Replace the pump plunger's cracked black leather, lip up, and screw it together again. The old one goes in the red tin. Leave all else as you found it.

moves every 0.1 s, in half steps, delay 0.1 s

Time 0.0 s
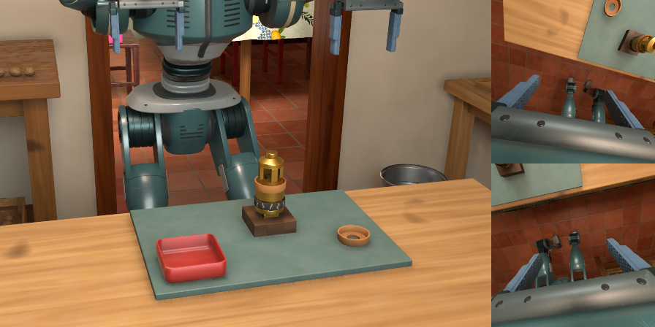C522 R453581586499600500405500468110e380538596 L557579585500600500405500468110e583534655

hold
B504502505
B513506519
B525512537
B535517552
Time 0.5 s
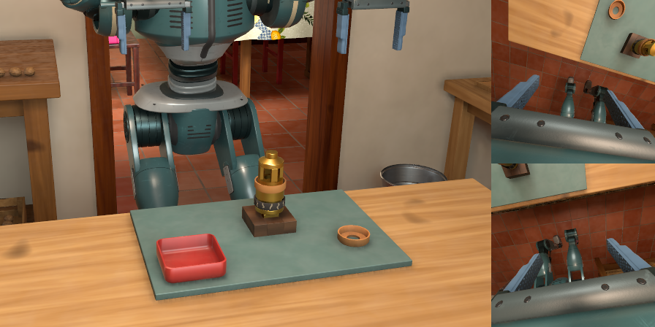C522 R459581583500600500407500464110e384538593 L563578586500600500406500465110e585534656

B542521560
B544522563
B541521561
B535518552
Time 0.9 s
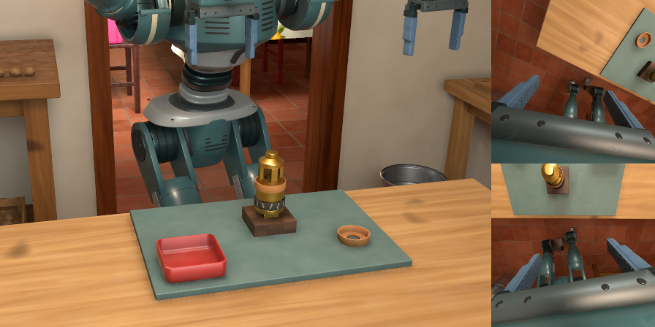C522 R494581570499600500415500448110e416538567 L595579591499600500414500449110e603534664

B525513537
B513507519
hold
hold
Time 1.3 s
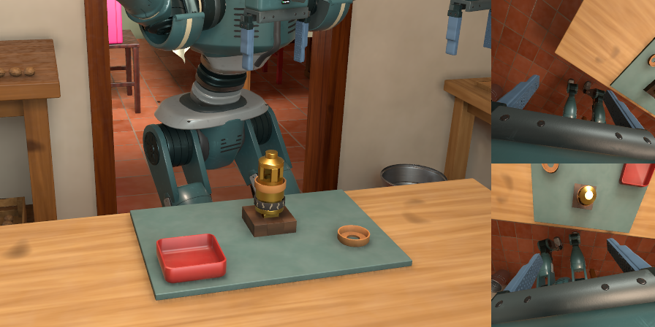C522 R514582566499600500420499440110e440538553 L612579597499600500420499440110e615534671

hold
hold
hold
hold
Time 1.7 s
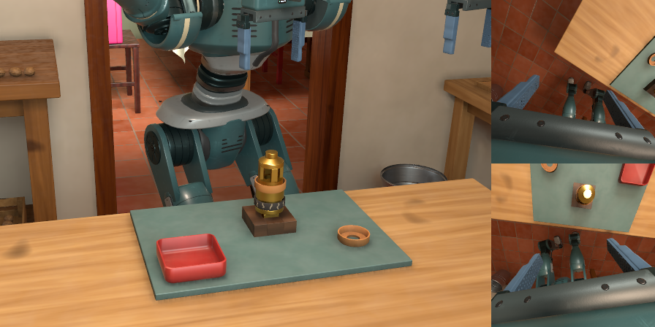C522 R512581566499600500420500440110e439538553 L611579597499600500419499441110e614534671

R500502497500502500500
R501512486500516500500
R500524470500530500500
R498536453500538500500
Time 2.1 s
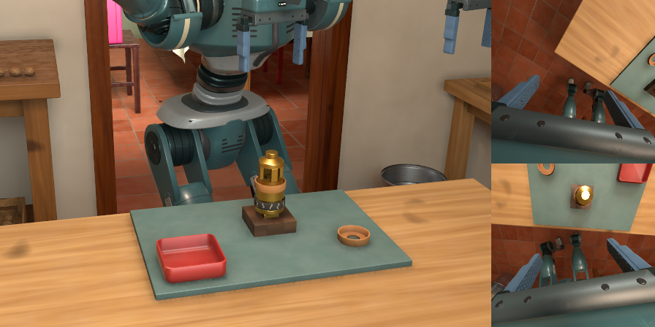C522 R512583564499600500415500447110e439538553 L611579597500600500419500441110e614534671

R499546442500538500500
R499556433500538500500
R499562431499538499500
R499564439499538499500e497522494
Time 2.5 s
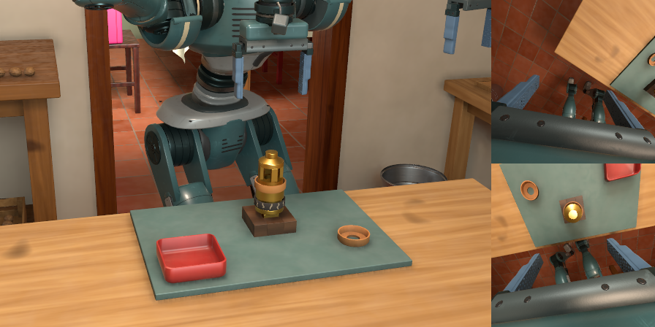C522 R512594551499600501404499473110e438543552 L611579597500600500419500441110e614534671

R500560449499538499500e499518496
R500548467499536499500e502514496
R500536482500534500500
R499518493500522500500
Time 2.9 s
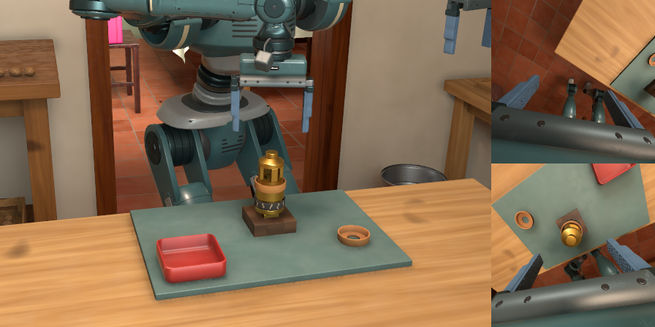C522 R512606542500600500400500501110e438548551 L611578597500600500419500441110e614534671

hold
hold
hold
hold
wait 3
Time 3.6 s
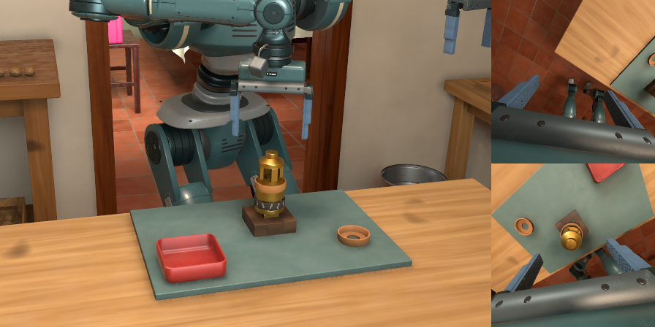C522 R512607541500600500400500507110e438549550 L611579597500600500419500441110e614534671

R501514501500516500470
R504534502500534500460
R506554500500540500460
R504564499500538500462
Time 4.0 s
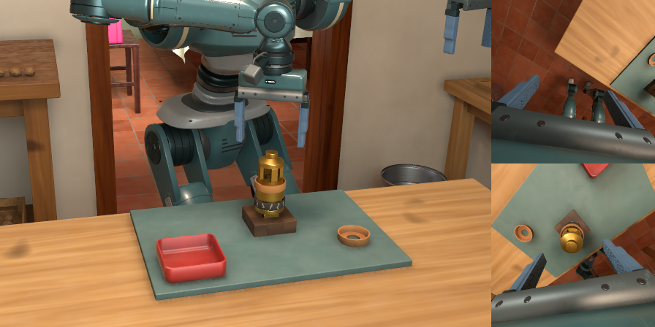C522 R513612541500600500403500523093e438550550 L611579597500600500419500441110e614534671

R501562501500538500500
R500552500500538500500
R500538500500540500500
R500526500500542500500e504504499
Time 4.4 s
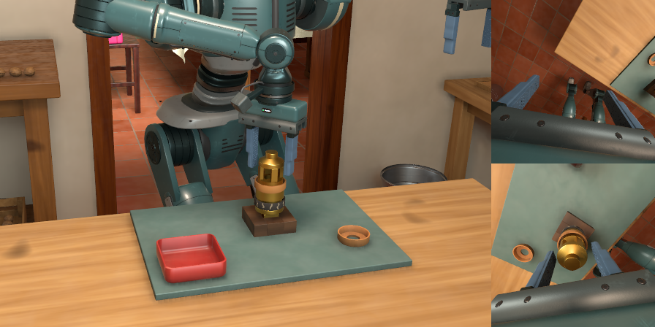C522 R513625541499600500414499551060e440554549 L611579597500600500419500441110e614534671

R500512500499560499500e503498500
R501502499499578499500e499492501
R500500500501588499500
R500500500501590499500
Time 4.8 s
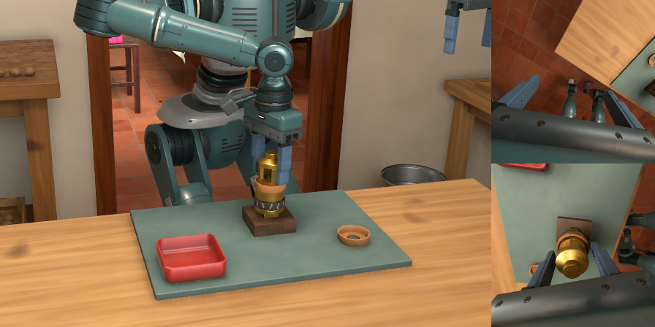C522 R513627541500600500448500585060e440554549 L611579597500600500419500441110e614534671

R500500500500590500500
R500500500500590500500
R500500500501590499500e501492501
R500500500501590499500
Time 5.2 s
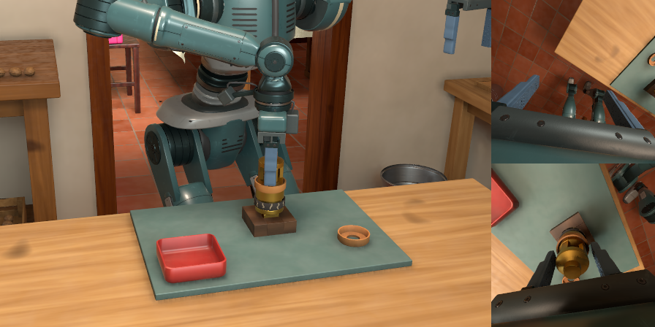C522 R513627542500600500513500599060e440554549 L611579597500600500419500441110e614534671

R500498500500590500500
R500500500500584500500
R500500500500554500500
hold
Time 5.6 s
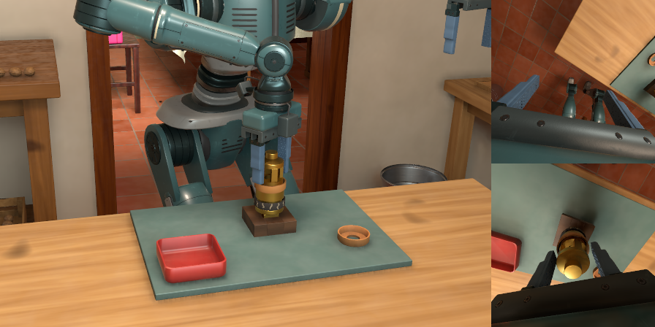C522 R513627541500600500569500573060e440553549 L611579597500600500419500441110e614535671

hold
hold
R500500500500500500474
hold
hold
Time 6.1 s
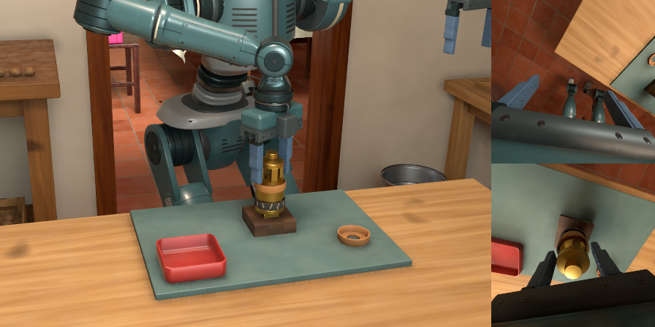C522 R513627541500600500571500570056e440553549 L611579597500600500419500441110e614535671

hold
hold
hold
R500500500500474500500
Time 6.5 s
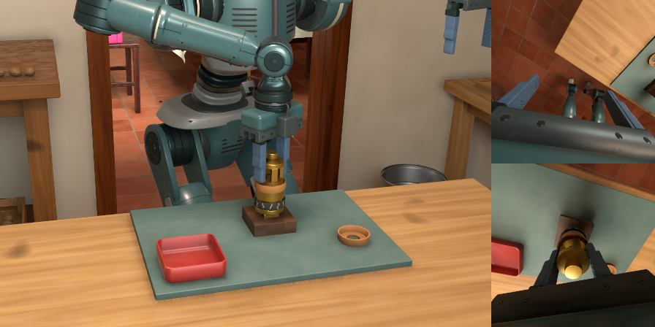C522 R513627541500600500571500570044e440553549 L611579597500600500419500441110e614535671

R500500500500432500500
R500500500500402500500e500500500
R500500500499392501500
R501500501499390501500
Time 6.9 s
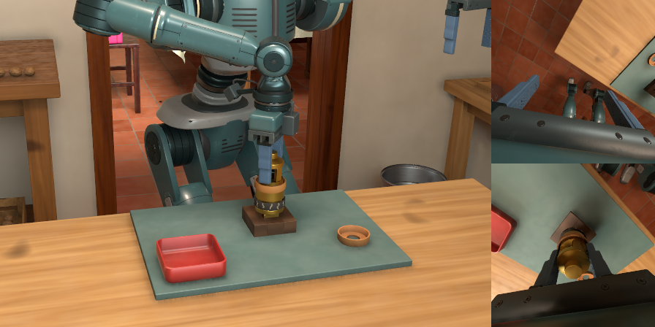C522 R513627541500600500526500597044e440554549 L611579597500600500419500441110e614535671

R500500500499390501500
R500500500500392500500e500500500
R500500500500392500500
R501500501499390501500
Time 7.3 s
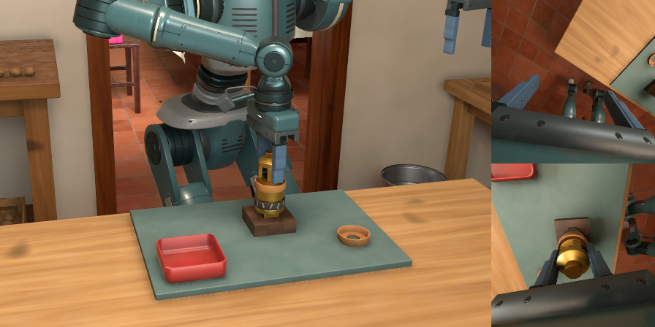C522 R513627541500600501447500585044e440555549 L611579597500600500419500441110e614535671

R500500500499390501500
R500500500500390500500e497502500
R500500500500392500500
R500500500497390500500
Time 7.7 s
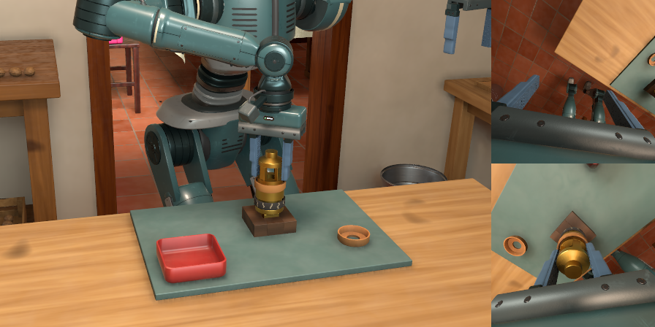C522 R513627541500600501402500520044e440555549 L611579597500600500419500441110e614534671

R500500500499390499500
R500500500500392500500e500500500
R500500500500392500500
R499500501500390500500
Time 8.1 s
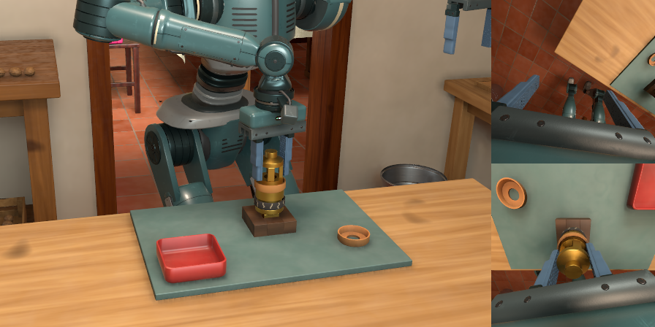C522 R513627541500600500418500442044e440556548 L611579597500600500419500441110e614534671

R499500501500390500500e500500500
R499500501500414500511
R499500501500458500500
hold
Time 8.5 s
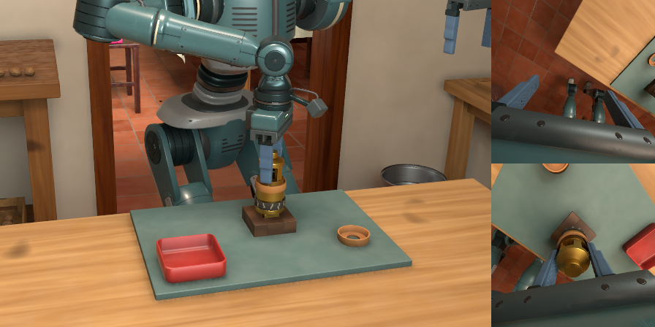C522 R513627541500600500474500404052e440556548 L611579597500600500419500441110e614534671

hold
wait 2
R501500499500546500500
R501500499500590500500
R500500500500608500500
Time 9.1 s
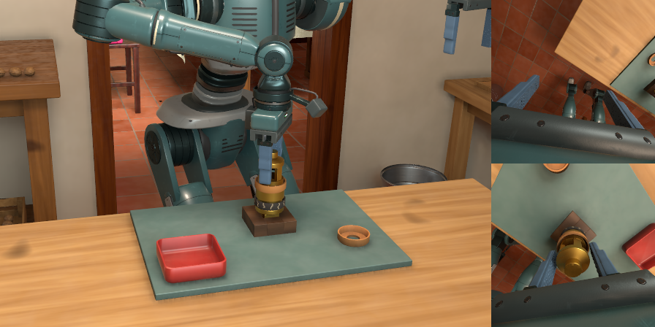C522 R513626541500600500462500407055e440557548 L611579597500600500419500441110e614534671

R500500500500608500500e499492501
R500500500500608500500
R500500500501608499500
R500500500501610499500
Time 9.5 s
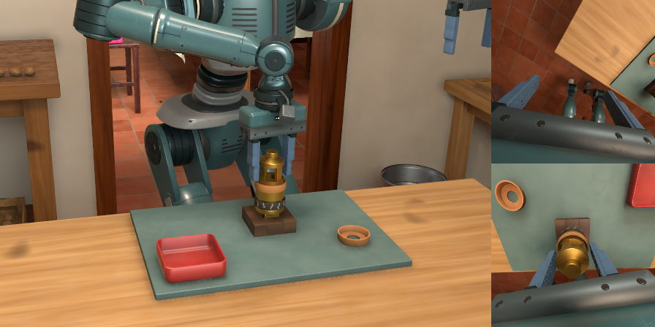C522 R513627541499600500407499463055e440556548 L611579597500600500419500441110e614535671

R500500500500610500500e503494500
R500500500500608500500
R501500499500608500500
R500500500501608499500e499494501
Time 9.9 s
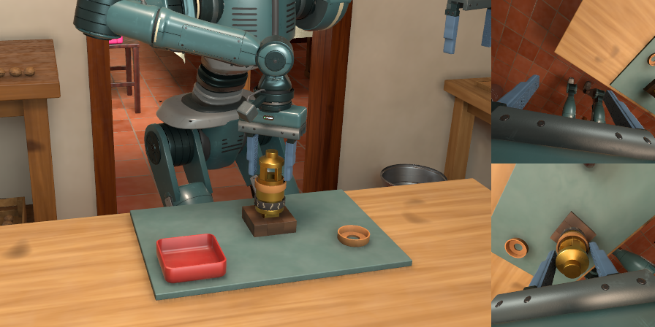C522 R513626541500600500409500542055e440555549 L611578597500600500419500441110e614534671

R500500500501610499500
R500500500500610500500
R500500500500608500500
R500500500500608500500e499492501
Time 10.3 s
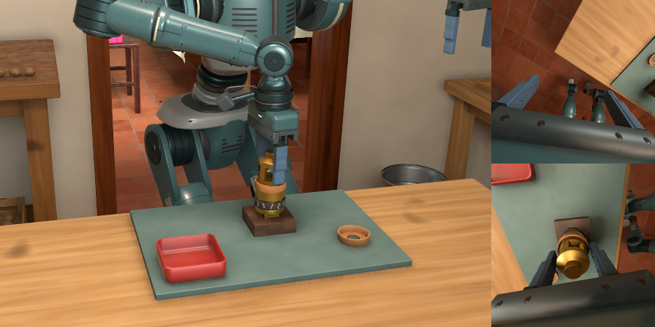C522 R513627541500600500469500595055e440555549 L611579597500600500419500441110e614534671

R500500500500608500500
R500500500500608500500
R500502500501610499500e503496500
R500500500501610499500
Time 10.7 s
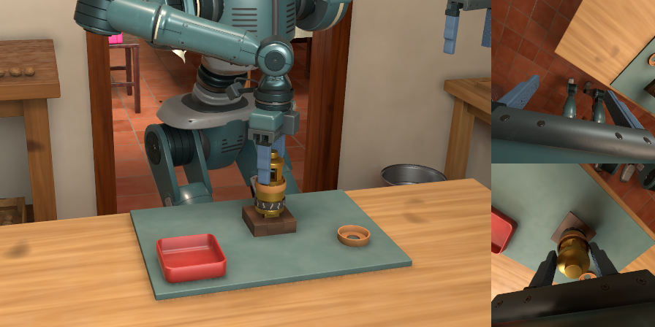C522 R513627541500600500547500588055e440554549 L611579597500600500419500441110e614535671

R500500500500608500500
R500500500500608500500e501492501
R500500500500608500500
R501500499500608500500
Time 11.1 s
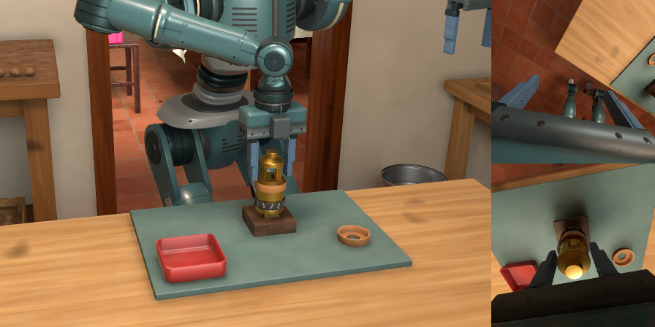C522 R513627541500600500597500526055e441552549 L611579597500600500419500441110e614534671

R500502500501608499500
R500500500501610499500e501490501
R500500500500610500500
R500500500500608500500
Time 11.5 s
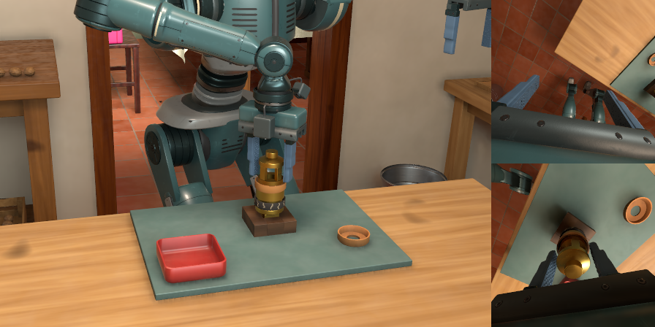C522 R513627541500600500585500447055e441551549 L611578597500600500419500441110e614534671

R500500500501600499479
R499500499501560499500
R500500500500510500500
R500500500499456501500e503498500
